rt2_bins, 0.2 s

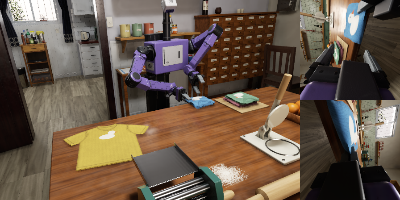R 466 -122 10, 98 -3 -18, 18 -3 98, 9. L 427 17 66, 86 -26 -44, -44 7 -90, 94. Base. Camera 1482 -1022 531, -81 47 -35, 52 85 -5

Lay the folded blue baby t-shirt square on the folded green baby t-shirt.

0 128 128 128 128 128 128 237 126 117 108 123 105 128 0 128 128 128
